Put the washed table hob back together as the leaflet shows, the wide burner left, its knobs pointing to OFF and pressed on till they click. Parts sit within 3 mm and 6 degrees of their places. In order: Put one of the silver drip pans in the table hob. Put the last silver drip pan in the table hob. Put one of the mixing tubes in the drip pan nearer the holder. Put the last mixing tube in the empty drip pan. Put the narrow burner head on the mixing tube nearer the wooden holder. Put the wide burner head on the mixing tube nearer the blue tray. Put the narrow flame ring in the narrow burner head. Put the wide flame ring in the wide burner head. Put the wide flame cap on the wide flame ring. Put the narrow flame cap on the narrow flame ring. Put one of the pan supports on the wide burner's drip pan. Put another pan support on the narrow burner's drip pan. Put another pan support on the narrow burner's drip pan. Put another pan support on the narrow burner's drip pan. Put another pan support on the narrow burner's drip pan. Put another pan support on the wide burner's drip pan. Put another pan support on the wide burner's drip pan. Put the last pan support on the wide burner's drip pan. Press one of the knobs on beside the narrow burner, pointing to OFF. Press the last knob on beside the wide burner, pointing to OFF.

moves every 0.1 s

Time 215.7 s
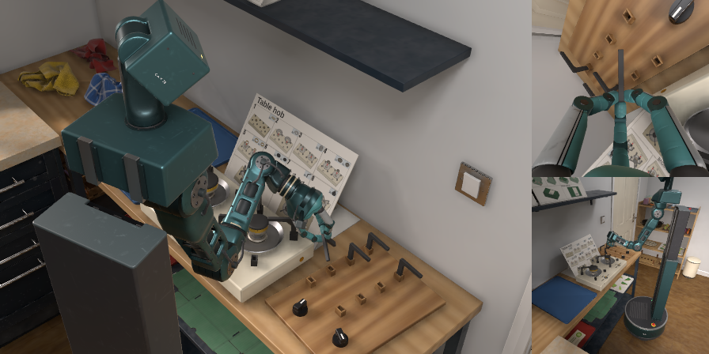C539 R539793557547588493429543557004t500491653i510506653m492505651e472771513

R485493497539523488500t501518489i477484482
R485495497541522491500t501518490i477484483
R486496497543520494500t501518490i477484483
R486497497544519497500t501518490i477484483m516491490
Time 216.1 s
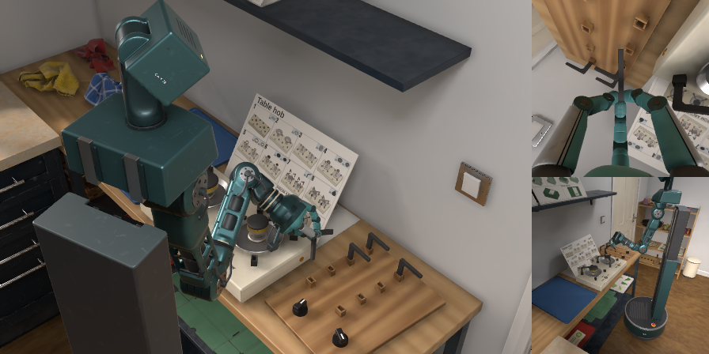C539 R532789556565572527462500592004t500491653i510506653m492504651e466775501

R485497497544518502500t501519489i477484483
R485497497543517507500t501519489i477483483
R485498497542517514500t501519489i478483483
R484499498540517519500t501519490i478483483
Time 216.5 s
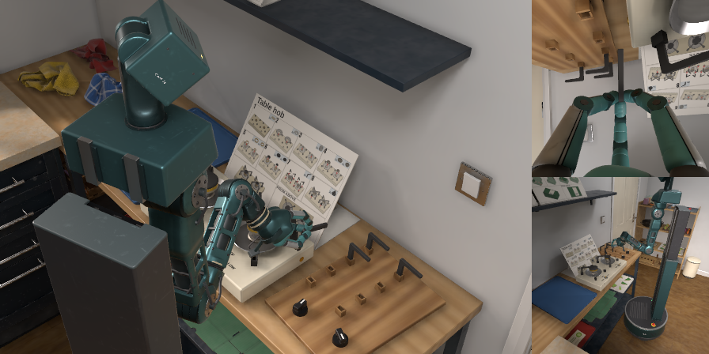C539 R526788556569554549488442581003t500491653i510506653m493504651e461777488

R484498498537517524500t501519489i478483482m515492490
R484499498535516528500t501519489i478483482
R483499498533516532500t501519489i478483482
R483499498530516534500t501519489i478482482
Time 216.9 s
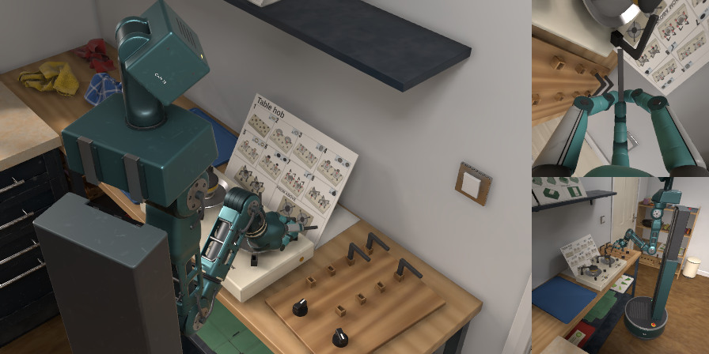C539 R520788555563551558527415546003t500491653i510506653m493504651e457777482

R483499498527516536500t501519489i478482482
R482500498525517537500t501519489i478482482
R482500499521518539500t501519489i478482482
R481500499517518540500t501519489i478482483
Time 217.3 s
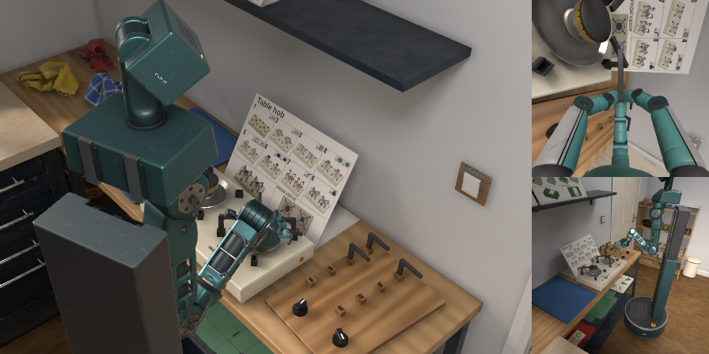C539 R511788554548559565579438498003t500491653i510506653m492504651e454776480

R481500499513519541500t501519489i478482483m514492491
R480500499508520542500t501519489i478482482
R479500500503520541500t501519489i478482482
R479501500498519538500t502519489i478482482
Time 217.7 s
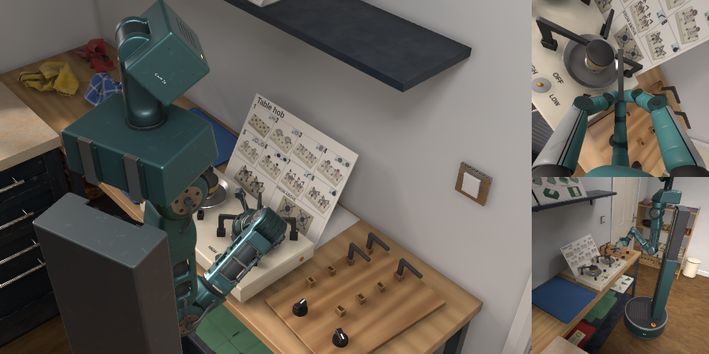C539 R503788554527574561594493467003t500491653i510506653m492504651e455777482

R481502500495516532500t502519489i478482482
R483504499493512526500t502519489i478481482
R488506500492506517500t502519489i478481482
R493507500491502509500t502519489i478481482m513493492
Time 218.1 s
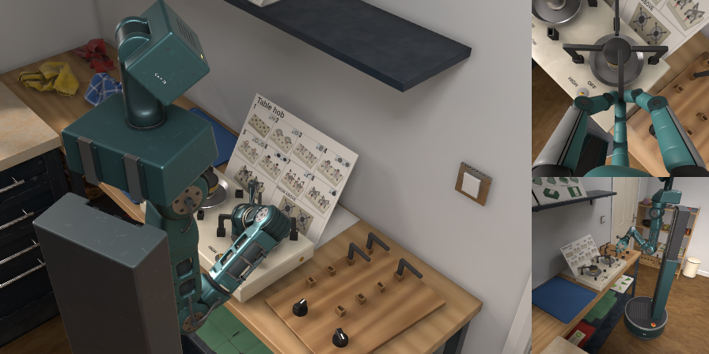C539 R495790553507586550583523450003t500491653i510506653m492504651e458777484

R497505500t502519489i478481482
R500502500498499501500t502519489i478481482
Rt502519489i478481482
Rt502519489i478481482
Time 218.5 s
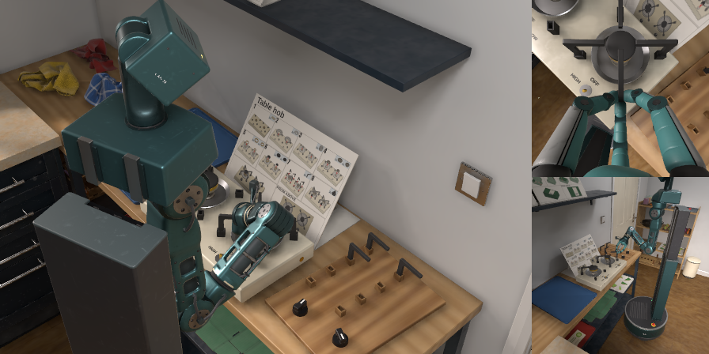C539 R494791553504589546583523449003t500491653i510506653m492504651e460777485

Rt502519488i478481481
Rt502519489i478481482
Rt502519489i478481482m512493493
Rt502519489i478481482
R499500500t502519489i478481482
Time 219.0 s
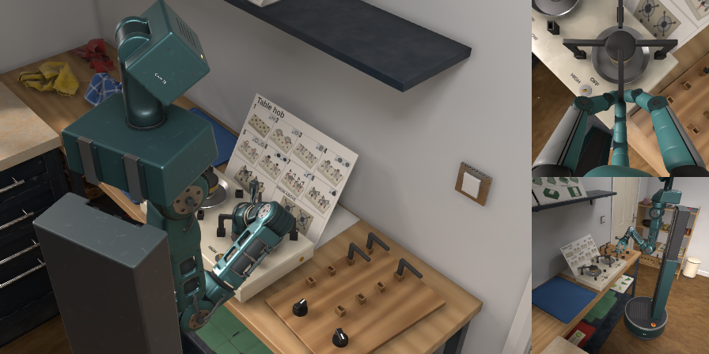C539 R494791553504589546583523449003t500491653i510506653m492504651e460777485

Rt502519489i478480482
Rt502519489i478480482
Rt502519489i478480482m512494493
Rt502519489i478480482
Rt502519488i478480481
R499501500500501500500t502519488i478480481m511494493
R499504499501501500500t502519488i478480481
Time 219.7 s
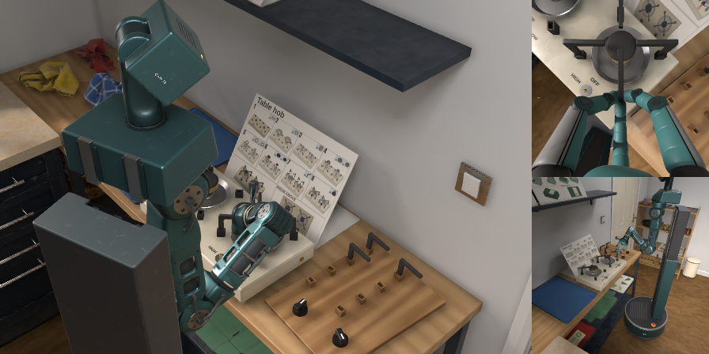C539 R494792553504589546583523449003t500491653i510506653m492504651e460777485

R499507498501501500500t502519488i478480481
R500509498t502519489i478480482
R500507499t502519489i478480481m511494494
R500504500t502519489i478480481
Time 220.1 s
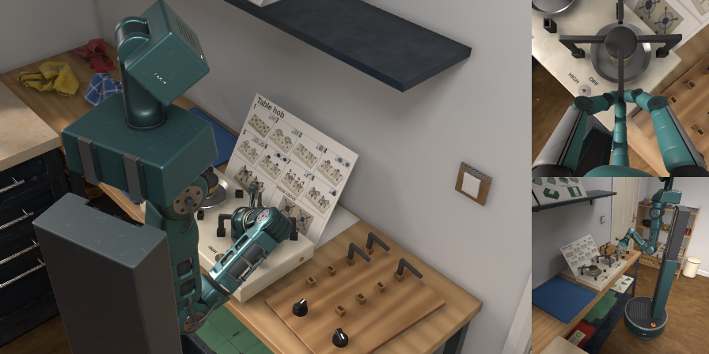C539 R494794553504588547582523448003t500491653i510506653m492505651e457777483

Rt502519489i478480481m510494494
Rt502519488i479480481
Rt502519488i479480481
R500501501t502519489i479480482
R500499501t502519489i479479482m510495495
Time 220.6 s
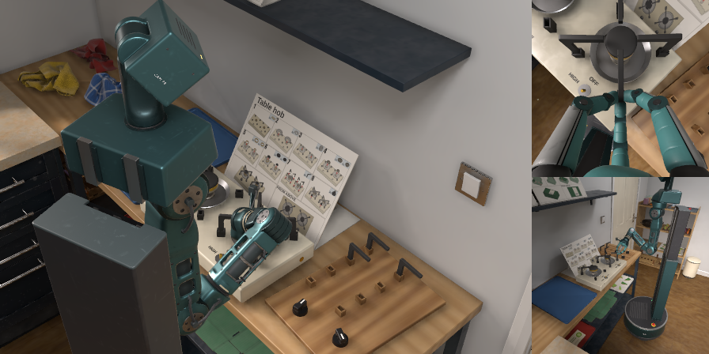C539 R494794553504588547582523448004t500491652i510506653m492505651e457777483

R500497501t502519489i479479482
R500495500t502519489i479479482
R500496500499500500500t502519489i479479482
R500499500496500500500t502519489i479479482
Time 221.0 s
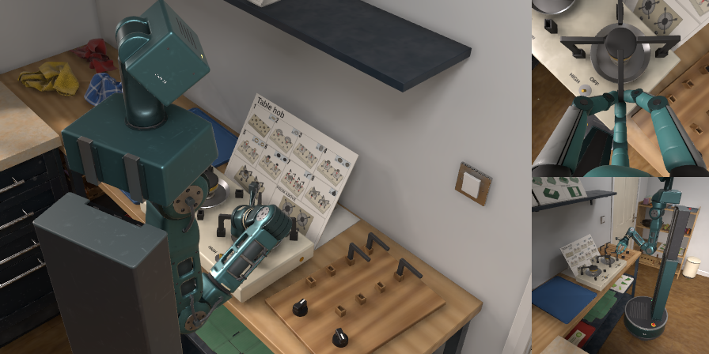C539 R494793553504589545582523448004t500491652i510506653m492505651e458777484

R500502500495500500500t502519489i479479482
R500505500t502519489i479479482
R500505500t502519489i479479482
Rt502519489i479479482m509495495
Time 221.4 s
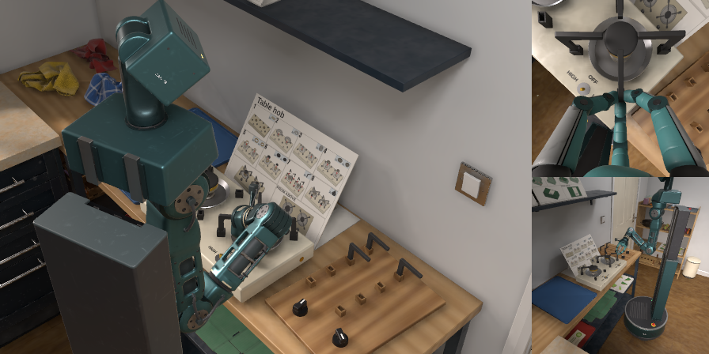C539 R494795553504591542582521447004t500491652i510506653m492505651e459777484

R500500500t502519489i479479481
Rt502519489i479479481
Rt502519489i479479482
Rt502519489i479479482
R500501500t502519489i479479482
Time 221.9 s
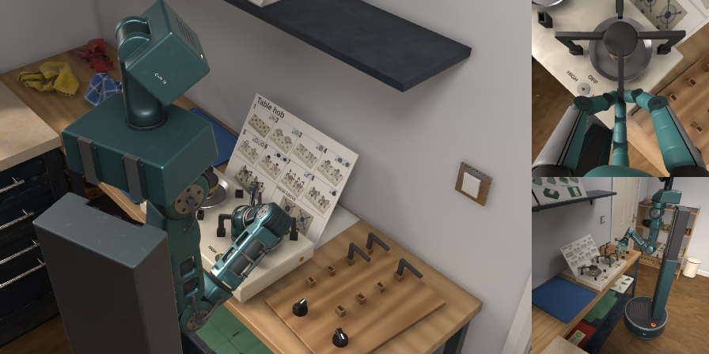C539 R494795553504591542582521447004t500491652i510506653m492505651e459777484

R500504500t502519489i479479481
R500509500t502519489i479479481
R500510500t502519489i479479482
R500508500t502519489i479479482
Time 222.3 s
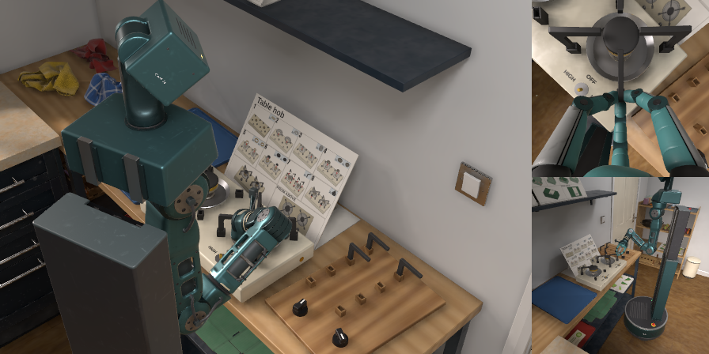C539 R494798553504591542582521447004t500491652i510506653m492505651e458777484

R500505500t502519489i479479482
R500502500t502519489i479479481
Rt502519488i479479481
Rt502519488i479479481
Rt502519488i479479481
Rt501510495i488490492m505498498
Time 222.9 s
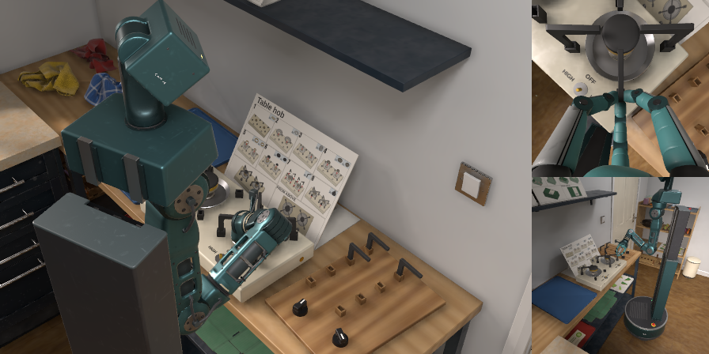C539 R494799553504591542582521447004t500491652i510506653m492505651e457777483

R500500500t500500501i499500500m501500500
R500499500t500499500i501500500m499501500
Rt500499500i501501500m498501500
R500499501t500498499i501501499m498501500
